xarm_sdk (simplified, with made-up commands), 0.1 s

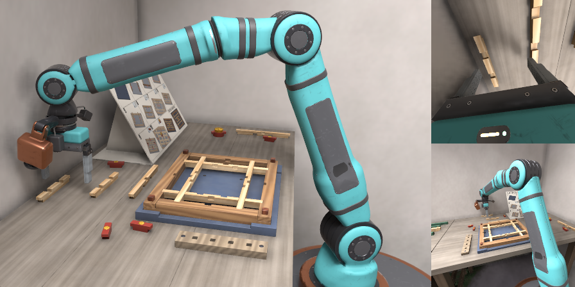R 812 169 847, 0 0 -100, -100 10 0, 100. Camera 398 1089 1264, 5 -95 -32, -100 -7 4
arm.set_servo_cartesian([811.5, 169.1, 846.7, 179.8, 0.0, -95.6])
arm.set_gripper_position(770)

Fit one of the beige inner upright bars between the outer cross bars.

arm.set_servo_cartesian([811.4, 168.8, 843.5, 180.0, 0.0, -95.5])
